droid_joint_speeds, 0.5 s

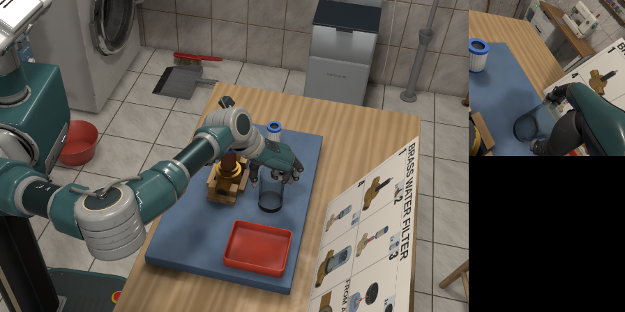R joints 109 27 -103 96 -103 59 -126, 598 33 117, 0 0 -100, 93 38 0, 63, tips 16 8 125, 24 85 126, 6 85 125, -10 43 57, -22 41 52. Torso joints 604. Camera 628 -849 1061, -9 70 -70, 99 15 1

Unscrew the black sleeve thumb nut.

[0.06, -0.06, -0.01, 0.00, -0.05, 0.15, 0.31, 0.18, -0.001, -0.005, 0.000, 0.000, 0.005, 0.000, 0.000, 0.006, 0.000, 0.000, -0.005, 0.009, 0.001, -0.001, 0.011, 0.000]
